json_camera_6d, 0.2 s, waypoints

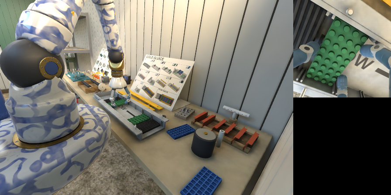R -155 27 747, -3 92 39, 64 32 -70, 68, tips 0 -48 147, 33 20 146, -34 20 146. Base. Camera 348, 4 -92 -38
{"arm": {"position": [-0.155, 0.027, 0.747], "rotation": [0.771, -0.224, 0.596, 0.636, 0.316, -0.704], "gripper": 0.068, "thumb": [0.000, -0.048, 0.147], "index": [0.033, 0.020, 0.146], "middle": [-0.034, 0.020, 0.146]}, "base": [0.000, 0.000, 0.000]}

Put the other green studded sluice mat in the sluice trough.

{"arm": {"position": [-0.156, 0.025, 0.746], "rotation": [0.771, -0.220, 0.598, 0.636, 0.322, -0.701], "gripper": 0.077, "thumb": [0.000, -0.052, 0.147], "index": [0.038, 0.022, 0.146], "middle": [-0.038, 0.021, 0.146]}, "base": [0.000, -0.001, 0.000]}
